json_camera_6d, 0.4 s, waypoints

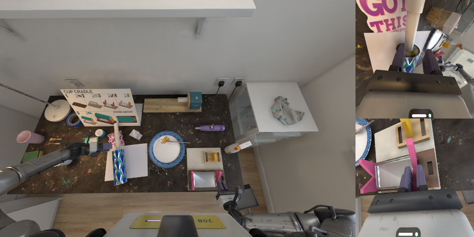R 251 384 689, -11 -49 86, 99 4 15, 11. L -445 184 761, 71 6 70, 65 -44 -62, 43. Base. Head 0 69. Camera 865, 0 -36 -93
{"right": {"position": [0.251, 0.384, 0.689], "rotation": [0.108, -0.871, -0.480, 0.988, 0.039, 0.151], "gripper": 0.011}, "left": {"position": [-0.445, 0.184, 0.761], "rotation": [-0.263, -0.898, 0.353, 0.649, -0.435, -0.624], "gripper": 0.043}, "base": [0.000, 0.000, 0.000], "head": [0.000, 1.199]}

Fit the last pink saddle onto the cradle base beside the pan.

{"right": {"position": [0.252, 0.386, 0.691], "rotation": [0.109, -0.888, -0.447, 0.988, 0.045, 0.150], "gripper": 0.000}, "left": {"position": [-0.445, 0.184, 0.761], "rotation": [-0.262, -0.899, 0.351, 0.650, -0.433, -0.625], "gripper": 0.043}, "base": [0.000, 0.000, 0.000], "head": [0.000, 1.199]}
